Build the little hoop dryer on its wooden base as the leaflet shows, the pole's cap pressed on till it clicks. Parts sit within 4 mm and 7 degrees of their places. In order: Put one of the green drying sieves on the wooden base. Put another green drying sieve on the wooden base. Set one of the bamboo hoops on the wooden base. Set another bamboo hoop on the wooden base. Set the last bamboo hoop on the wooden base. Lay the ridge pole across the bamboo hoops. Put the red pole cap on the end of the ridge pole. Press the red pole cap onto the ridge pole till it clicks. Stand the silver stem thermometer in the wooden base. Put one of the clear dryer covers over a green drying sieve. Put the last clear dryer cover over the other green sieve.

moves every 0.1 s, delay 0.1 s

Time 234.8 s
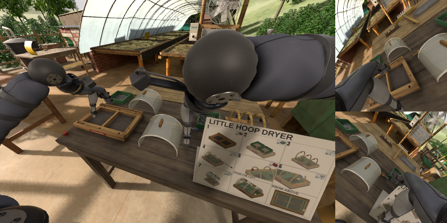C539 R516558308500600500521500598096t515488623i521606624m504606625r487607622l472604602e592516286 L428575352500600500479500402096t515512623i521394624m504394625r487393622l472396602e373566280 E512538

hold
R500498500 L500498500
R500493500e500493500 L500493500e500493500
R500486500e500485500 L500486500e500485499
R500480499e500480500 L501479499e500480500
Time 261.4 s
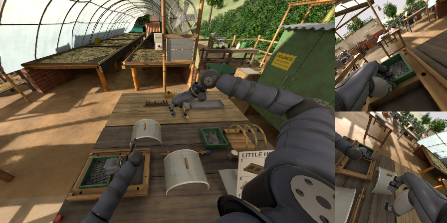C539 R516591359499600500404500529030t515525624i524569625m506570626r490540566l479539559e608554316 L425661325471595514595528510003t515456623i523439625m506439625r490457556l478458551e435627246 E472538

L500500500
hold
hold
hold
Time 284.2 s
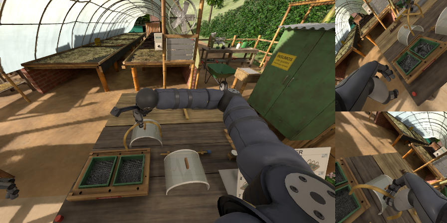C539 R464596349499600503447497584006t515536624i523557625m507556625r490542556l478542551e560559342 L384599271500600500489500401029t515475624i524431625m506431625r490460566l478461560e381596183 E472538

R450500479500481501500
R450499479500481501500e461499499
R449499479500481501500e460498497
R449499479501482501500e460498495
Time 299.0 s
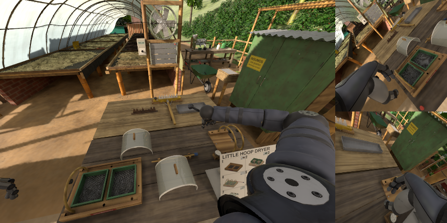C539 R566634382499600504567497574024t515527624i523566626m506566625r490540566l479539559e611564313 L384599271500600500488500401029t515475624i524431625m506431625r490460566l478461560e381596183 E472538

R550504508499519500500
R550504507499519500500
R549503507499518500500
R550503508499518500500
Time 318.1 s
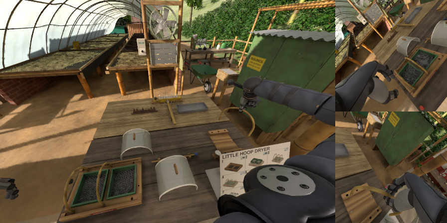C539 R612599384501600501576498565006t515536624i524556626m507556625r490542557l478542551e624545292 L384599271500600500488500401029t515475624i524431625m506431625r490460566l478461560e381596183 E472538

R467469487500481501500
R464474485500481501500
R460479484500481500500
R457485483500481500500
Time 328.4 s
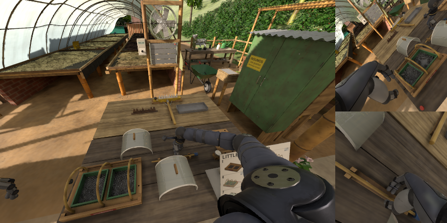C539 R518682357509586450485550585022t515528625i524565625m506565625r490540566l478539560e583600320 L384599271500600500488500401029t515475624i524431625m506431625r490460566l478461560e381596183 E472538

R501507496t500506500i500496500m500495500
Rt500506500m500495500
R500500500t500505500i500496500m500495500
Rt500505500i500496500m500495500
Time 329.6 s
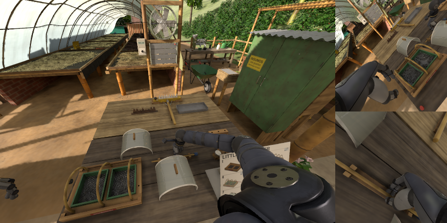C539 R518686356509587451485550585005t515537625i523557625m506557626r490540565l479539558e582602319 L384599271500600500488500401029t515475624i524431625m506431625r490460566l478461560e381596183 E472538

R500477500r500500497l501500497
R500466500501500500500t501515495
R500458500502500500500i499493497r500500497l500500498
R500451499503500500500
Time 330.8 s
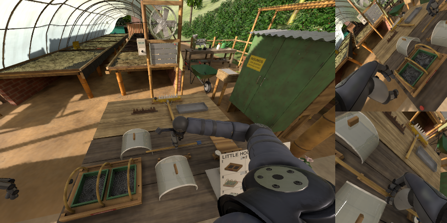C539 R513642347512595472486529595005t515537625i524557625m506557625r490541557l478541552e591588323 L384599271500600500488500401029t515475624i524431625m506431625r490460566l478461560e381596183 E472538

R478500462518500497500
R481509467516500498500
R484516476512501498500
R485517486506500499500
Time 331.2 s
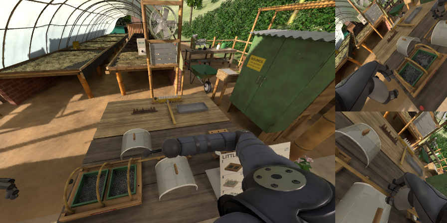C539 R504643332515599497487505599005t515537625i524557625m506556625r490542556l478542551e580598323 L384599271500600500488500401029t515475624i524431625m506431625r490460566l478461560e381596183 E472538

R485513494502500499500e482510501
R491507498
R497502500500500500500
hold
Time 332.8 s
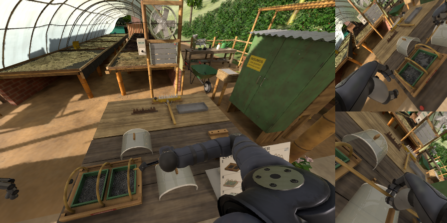C539 R499648328513599502479501598005t515537625i524557625m506556625r490542556l478542551e577601322 L384599271500600500488500401029t515475624i524431625m506431625r490460566l478461560e381596183 E472538

R489502498
R487502498
R487502498
R488502498
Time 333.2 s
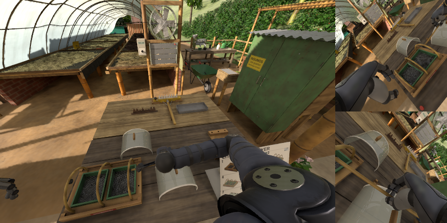C539 R495649328513599502479501598005t515537625i524557625m506556625r490542556l478542551e573604322 L384599271500600500488500401029t515475624i524431625m506431625r490460566l478461560e381596183 E472538

R488502498t500514495i498493497m500491496r500501500
R483503497
R477504496500500501500
R470506494500500503500e474508500
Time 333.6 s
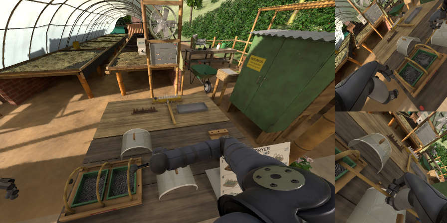C539 R489650327513599502479501598005t515537625i523557625m506556625r490543556l478542551e566606322 L384599271500600500488500401029t515475624i524431625m506431625r490460566l478461560e381596183 E472538

R466507493500500504500
R465508493499500506500
R467508494499500507500
R473507495499500507500
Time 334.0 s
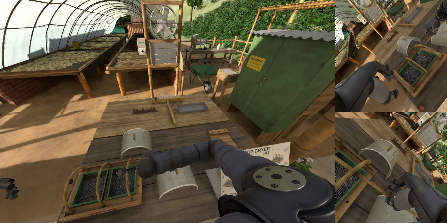C539 R474653324507600501479500598005t515537625i523556625m507556625r490543556l478542551e555610321 L384599271500600500488500401029t515475624i524431625m506431625r490460566l478461560e381596183 E472538

R479505495499500505500
R488502497499500503500
hold
hold
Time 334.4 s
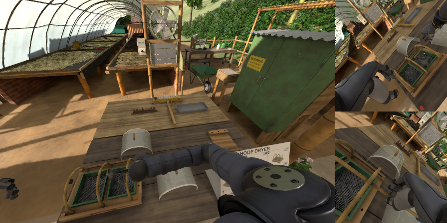C539 R465656322500600500479500598005t515537625i523556625m507556625r490543556l478542551e548613319 L384599271500600500488500401029t515475624i524431625m506431625r490460566l478461560e381596183 E472538

hold
hold
R496500499501500500500
R492500499501500499500e489498501
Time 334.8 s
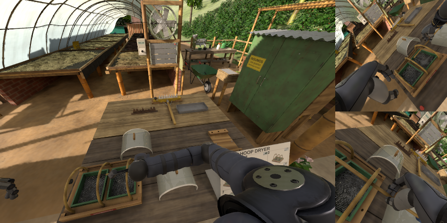C539 R465656322500600500479500598005t515537625i523556625m507556625r490543556l478542551e548613319 L384599271500600500488500401029t515475624i524431625m506431625r490460566l478461560e381596183 E472538

R490500498500500498500
R491500498500501498500
R490500498
R490500499
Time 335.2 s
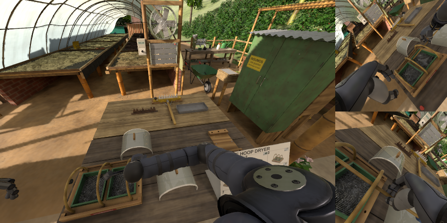C539 R461656322502600500479500598005t515537625i523556625m507556625r490543556l478542551e544613319 L384599271500600500488500401029t515475624i524431625m506431625r490460566l478461560e381596183 E472538

R489500498
R489500498
R488499497
R489500498
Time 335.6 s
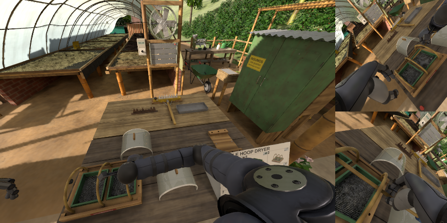C539 R456656321502600500480500598005t515537625i523556625m507556625r490543556l478542551e538614318 L384599271500600500488500401029t515475624i524431625m506431625r490460566l478461560e381596183 E472538

R493500499
Ri499495498
hold
hold
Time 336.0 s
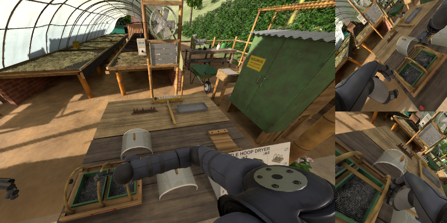C539 R453656320502600501480500598005t515537625i523556625m507556625r490543556l478542551e536614317 L384599271500600500488500401029t515475624i524431625m506431625r490460566l478461560e381596183 E472538

Rt500513496
Rt500506498i500498499m500496498
Rt500499500i500501500m500501500
Rt500498500i500502500m500502500
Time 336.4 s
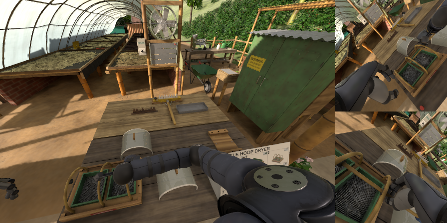C539 R453656320502600501480500598005t515536625i523557625m507556625r490543556l478542551e535614317 L384599271500600500488500401029t515475624i524431625m506431625r490460566l478461560e381596183 E472538

Rt500498500i500503500m500503500
R501500500500499500500t500497500i500504500m500504500
Rt500494500i500505501m500506500r500498502l500499501
Rt500496500r500499504l501498505
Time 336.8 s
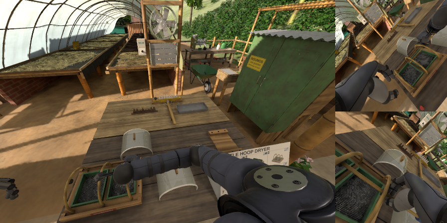C539 R453656320502600501479500598012t515533625i523560625m507559625r490543556l478542551e536614317 L384599271500600500488500401029t515475624i524431625m506431625r490460566l478461560e381596183 E472538

Rr500497505l500499504
Ri501501500r500499506l501498504
R500498500i501500500l501498503
R501489500r500501503l501499503
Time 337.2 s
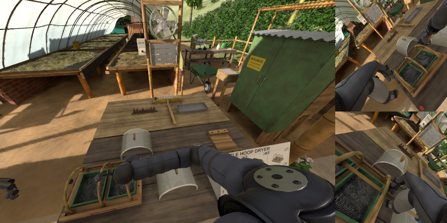C539 R453656320502600501479500598019t515530625i523564625m507564625r490540562l478540555e536614317 L384599271500600500488500401029t515475624i524431625m506431625r490460566l478461560e381596183 E472538

R502477500t500506500i500496500m500496500r500500503l500500503e498492507
R510469502t500507500i500495500m500495500e504490511
R520468504500501501500t500507499i500494500m500495500e515491512
R536478506499501502500t500507499i500494500m499495500e533494510
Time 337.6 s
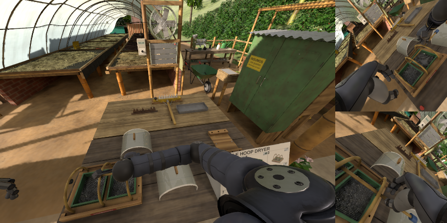C539 R455647321502600501479500598012t515534625i524560626m507561625r491540566l479539559e536611320 L384599271500600500488500401029t515475624i524431625m506431625r490460566l478461560e381596183 E472538

R548490508i500494500m500495500e549495507
R555498509499500502500t500504500i500494500m500495500e559493504
R556500510500501502500t500503501i500495500m500495500e562490501
R554503509500501502500t500501499i499497499m500498499e562486496
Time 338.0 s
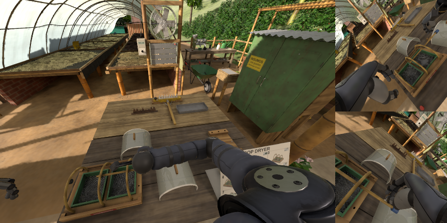C539 R474641324498600500480500598000t515540624i524553626m507555625r491540566l479539560e556608323 L384599271500600500488500401029t515475624i524431625m506431625r490460566l478461560e381596183 E472538

R549508508t501507497i498495498m499496498r500500498l500501499e560483492
R539521507499501501500t501513495i498493497m499494497r500500497l501500497
R528533505499501501500t501511497i499495498l501500497
R514532502t501503500i500498500m500498500r500500497l501500497
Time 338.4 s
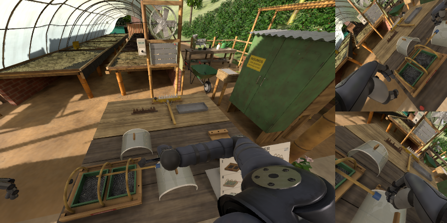C539 R494646327496600500481500598000t514543623i523550625m506551624r491540565l479539558e581602320 L384599271500600500488500401029t515475624i524431625m506431625r490460566l478461560e381596183 E472538

R502524500500500501500r499500497l500500498
R498513500t501503499l500501498
Ri499498499r500501498
Rr500501500l500501500
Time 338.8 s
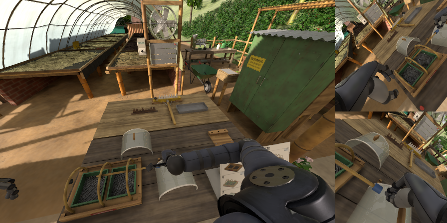C539 R498656328495600499481500598000t515542624i524550626m506551625r490540561l479539555e586603316 L384599271500600500488500401029t515475624i524431625m506431625r490460566l478461560e381596183 E472538

R500500499r500501501l500500501
hold
R500500500
R497500500l500500501
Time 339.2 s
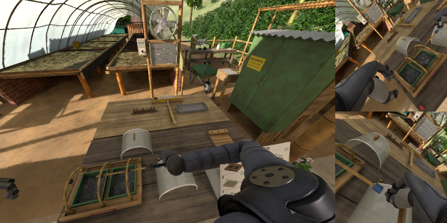C539 R498656328495600499481500598000t514541625i523548625m506551625r490541561l479540555e585603316 L384599271500600500488500401029t515475624i524431625m506431625r490460566l478461560e381596183 E472538

R491500499
R486500497t501504499
R482500496
R477500495i501501500l501500500e475510505
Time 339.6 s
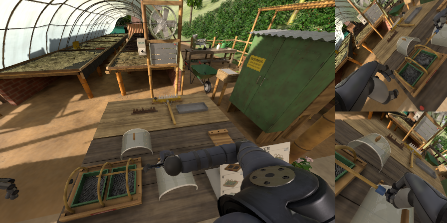C539 R494657327495600499481500598000t514541625i523548625m506551625r490541562l478540556e582605316 L384599271500600500488500401029t515475624i524431625m506431625r490460566l478461560e381596183 E472538

R471499494
R467498494r500500501
R465498493t500503498
R466498494t500503499l500499501
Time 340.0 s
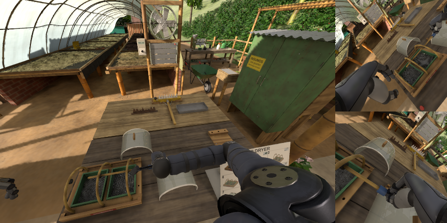C539 R482656325495600499481500598000t514541625i524548625m506551625r490541562l479540556e569611317 L384599271500600500488500401029t515475624i524431625m506431625r490460566l478461560e381596183 E472538

R470498494t500504499i500502500e467506500
R476499495e473504500
R483500497e481503500
R487500498
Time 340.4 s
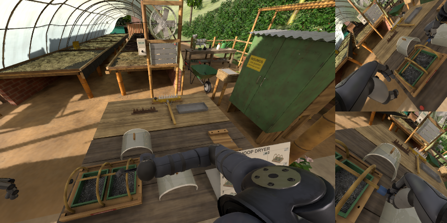C539 R469656322495600499481500598000t514541625i523548625m506551625r490541563l479539557e555614317 L384599271500600500488500401029t515475624i524431625m506431625r490460566l478461560e381596183 E472538

R487499497
R486500497
R486500498
R488500498
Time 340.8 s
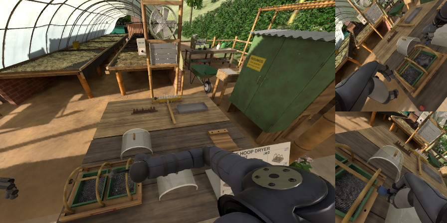C539 R463655321495600499481500598000t514541625i523548625m506551625r490541563l479539557e549615317 L384598271500600500488500401029t515475624i524431625m506431625r490460566l478461560e381596183 E472538

hold
hold
hold
hold
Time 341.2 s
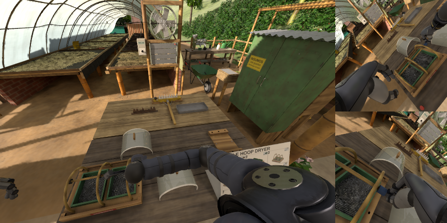C539 R460655321495600499481500598000t514541625i523548625m506551625r490541563l479539557e546616316 L384599271500600500488500401029t515475624i524431625m506431625r490460566l478461560e381596183 E472538

hold
hold
hold
Ri501502500
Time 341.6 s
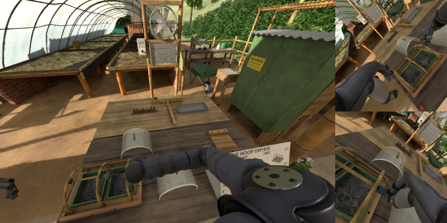C539 R460655321495600499481500598000t514541625i523548625m506551625r490541563l479539557e546616316 L384599271500600500488500401029t515475624i524431625m506431625r490460566l478461560e381596183 E472538

hold
hold
hold
Rt501503499
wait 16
L503504501497497501500t500501500
L507509501495494502500i500499500m500499500
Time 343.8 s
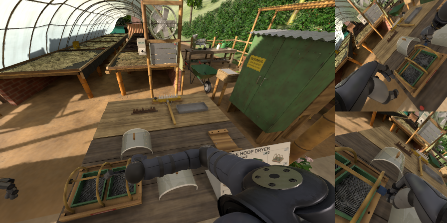C539 R460655321495600499481500598000t514541625i524548625m506551625r490541563l479539557e546616316 L384599271500600500488500401029t515475624i524431625m506431625r490460566l478461560e381596183 E472538

L511513502492490503500
L513516503489487504500t500501500i500498500m500499500
L513518504488486505500i500499500m500499500
L513519504489486505500t500502500i500499500m500499500
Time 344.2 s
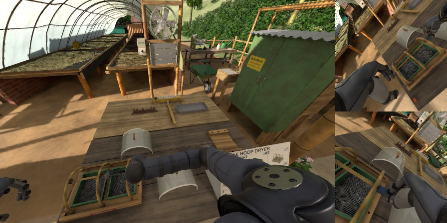C539 R460655321495600499481500598000t514541625i524548625m506551625r490541563l479539557e546616316 L389605271496599485505485401031t515476624i524430625m506430625r490460566l478461560e378593186 E472538

L514519504489486504500m500499500e495500525
L514520503489487504500i500499500m500499500e494495525
L511523501490489506500e496497520
Rt500504499 L506528500493492508500e501505513
